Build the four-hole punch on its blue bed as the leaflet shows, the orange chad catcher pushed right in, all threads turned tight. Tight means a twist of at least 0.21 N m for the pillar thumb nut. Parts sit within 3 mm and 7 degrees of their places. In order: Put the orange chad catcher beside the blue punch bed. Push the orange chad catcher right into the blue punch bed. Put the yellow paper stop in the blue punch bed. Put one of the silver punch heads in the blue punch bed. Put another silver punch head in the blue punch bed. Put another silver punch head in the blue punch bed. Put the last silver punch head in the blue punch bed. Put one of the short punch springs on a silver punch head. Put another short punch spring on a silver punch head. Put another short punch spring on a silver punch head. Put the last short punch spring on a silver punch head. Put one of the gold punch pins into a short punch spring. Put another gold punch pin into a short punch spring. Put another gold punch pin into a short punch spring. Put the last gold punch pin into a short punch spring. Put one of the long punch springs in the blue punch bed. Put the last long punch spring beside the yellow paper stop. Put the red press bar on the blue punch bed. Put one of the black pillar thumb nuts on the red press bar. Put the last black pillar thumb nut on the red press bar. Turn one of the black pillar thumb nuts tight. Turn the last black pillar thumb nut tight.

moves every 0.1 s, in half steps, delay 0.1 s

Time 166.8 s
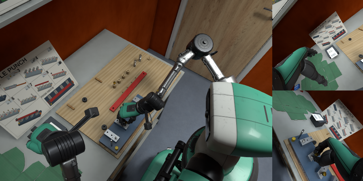C555 R507715352500600500400500509006t515535624i524556625m506557625r490543556l478542551e584646415 L453645300501600500583499445096t515512623i521394624m504394625r487393622l472396602e492662237

R500514500e497500498
hold
Rt500508498
hold
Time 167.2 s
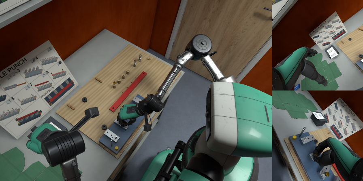C555 R507718352500600500400500509006t515535624i524556625m506557625r490543556l478542551e583646415 L454645300501600500583499445096t515512623i521394624m504394625r487393622l472396602e492662236

hold
Rt500504499i499498500m500498500
Rt501500500i500501500m500499500
Rt500499500m500501500
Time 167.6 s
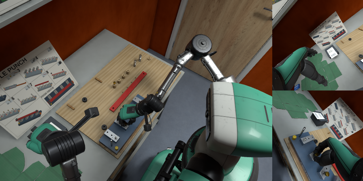C555 R507718352500600500400500509006t514535624i524556626m506557625r490543556l478542551e584646415 L454645300501600500583499445096t515512623i521394624m504394625r487393622l472396602e492662236

Rt500498500i500501500m500502500
Rt500498500i500502500m500503500
Rt500497500i500503500m500503500
Rt500493500i500509500m500507500r500498503l500499503
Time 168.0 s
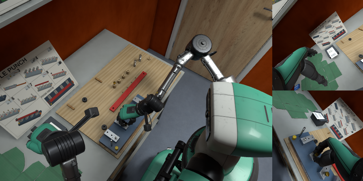C555 R507718352500600500400500509011t515533624i524558626m506560625r490543556l478542551e584646415 L453645300501600500583499445096t515512623i521394624m504394625r487393622l472396602e492662236

Rt500495500r500499503
Rr500498506l501498506
Rm500502500r500499504
Rl500500503
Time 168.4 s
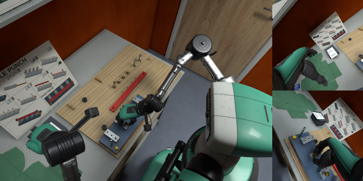C555 R507718352500600500400500509024t514527624i524567626m506566625r490541561l479540556e584646415 L453645300501600500583499445096t515512623i521394624m504394625r487393622l472396602e492662236

Rr500500502l500500502
R500492500r500500502
R500478500r500500502
R498458511r500500502l501500501
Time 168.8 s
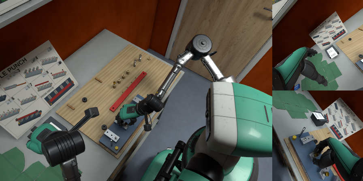C555 R507716352500600500400500508025t514527624i524567626m506567625r490541564l478539559e584646415 L453645300501600500583499445096t515512623i521394624m504394625r487393622l472396602e492662236

R492440530
R482446563
R474474596r500499501e549504528
R467502620
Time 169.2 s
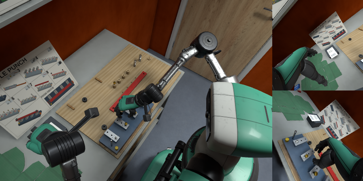C555 R504707363500600500400500508025t514527624i524567626m506567625r490541566l479539559e591644418 L454645300501600500583499445096t515512623i521394624m504394625r487393622l472396602e492662236

R464514630
R462518631
R464518630503498499500e525530519
R465516631e515524513
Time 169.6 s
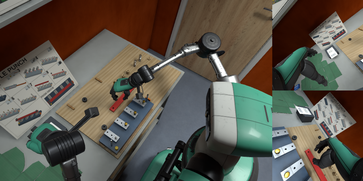C555 R498710386500600499400500508025t514527624i524567626m506567625r490540566l479539559e597649422 L453645300501600500583499445096t515512623i521394624m504394625r487393622l472396602e492662236

R464516630502500501500e506526509
R466522622e498526506
R471532604
R480538573
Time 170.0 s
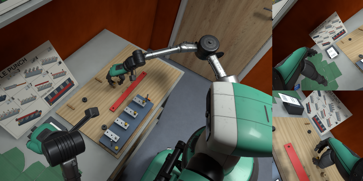C555 R491714411500600500400500508025t514527624i524567626m506567625r490540566l479539559e599655424 L454645300501600500583499445096t515512623i521394624m504394625r487393622l472396602e492662236

R490538537
R498526511
R500512500
hold
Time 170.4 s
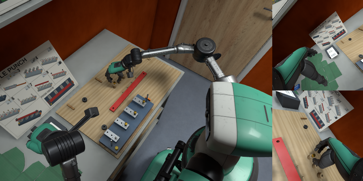C555 R490721418500600500400500508025t514527624i524567626m506567625r490540566l479539559e597659425 L453645300501600500583499445096t515512623i521394624m504394625r487393622l472396602e492662237

hold
hold
R501508498
R501518498
R501524498
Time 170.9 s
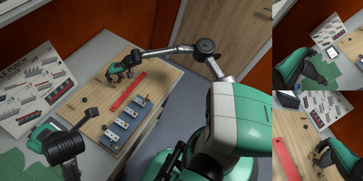C555 R490722418500600500400500508025t514527624i524567626m506567625r490540566l479539559e597660425 L454645300501600500583499445096t515512623i521394624m504394625r487393622l472396602e492662237

R500520500
R500512500
hold
hold
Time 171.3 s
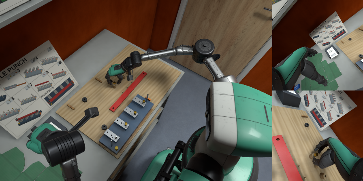C555 R490726418500600500400500508025t514527624i524567626m506567625r490540566l479539559e596661425 L453645300501600500583499445096t515512623i521394624m504394625r487393622l472396602e492662237

Rt501503500i500496500m500497500
Rt501506500i500494500m500495500
Ri500494500m500495500
Rt500505500i500493500m500495500
Rt500504500i500493500m500495500
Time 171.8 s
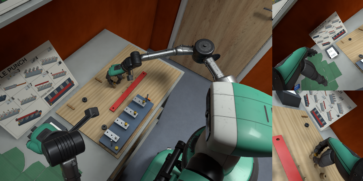C555 R490726418500600500400500508012t515533625i524560626m506561625r490540566l479539559e596661425 L453645300501600500583499445096t515512623i521394624m504394625r487393622l472396602e492662237

Rt500504500i500493500m500495500
Ri499493499m500495500
Rt500502499i499497499m500499499
Rt500507497i499496498m500498498r500500499l500500499
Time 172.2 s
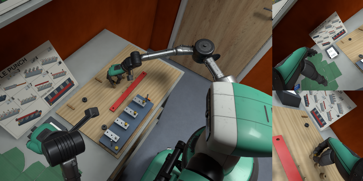C555 R490725418500600500400500508007t515534625i524554626m506557626r490540566l479539559e596661425 L454645300501600500583499445096t515512623i521394624m504394625r487393622l472396602e492662237

Rt501512496i499496498m500497498r500500497l500500497
R500498500t501511497
R501484498t501509497i498495498r500500497l501500497
R501468498t501508498r500500497
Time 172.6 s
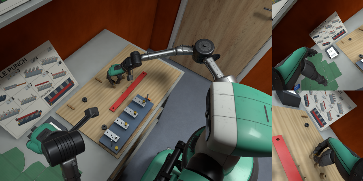C555 R490725418500600500400500508005t515536624i524555626m506558625r490540563l479539557e596661425 L453645300501600500583499445096t515512623i521394624m504394625r487393622l472396602e492662237

R501444498m500496498r500500497l501501498e504476498
R502430494r500500497l500500498e505468496
R502420472
R506428444r500501497l500500498
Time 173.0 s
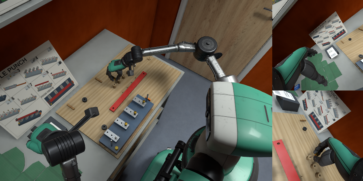C555 R490714417500600500400500508006t515535624i524555626m506557625r490540560l479540554e598657425 L454645300501600500583499444096t515512623i521394624m504394625r487393622l472396602e492662236

R508448409
R511470382e486468486
R511484368t502509497r499501499l500501499e479466481
R511486368e471464476
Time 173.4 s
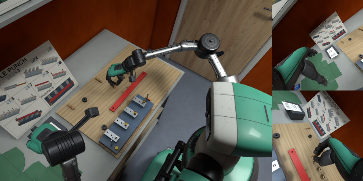C555 R491704395500600501400500508006t515535624i524555626m506557625r490541557l479540552e596649422 L454645300501600500583499445096t515512623i521394624m504394625r487393622l472396602e492662237

R511488368e464466471
R513484366r500501499l500501499
R514488367
R514486367
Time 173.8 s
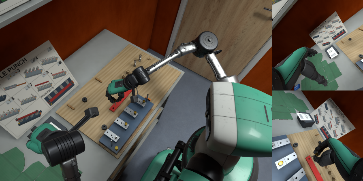C555 R493702368500600501400500508005t515536624i524555626m506557625r490542556l478542551e587642415 L454645300501600500583499445096t515512623i521394624m504394625r487393622l472396602e492662237

R511486368e446470447
R512488371e446468440
R510500384e447476438
R509514405
